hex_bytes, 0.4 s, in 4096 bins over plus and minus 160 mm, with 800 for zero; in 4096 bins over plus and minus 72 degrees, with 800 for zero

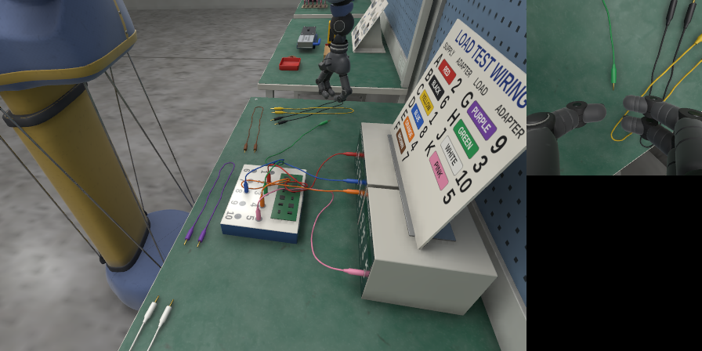R 244 516 1051, -1 100 -1, -52 0 85, 20, tips 0 -22 158, 15 21 160, -15 20 160. Base. Camera 1416, -3 65 76, 100 5 0

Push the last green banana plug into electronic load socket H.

7B480A80C7FA8037C6DD2800800800800800800800800800800800800
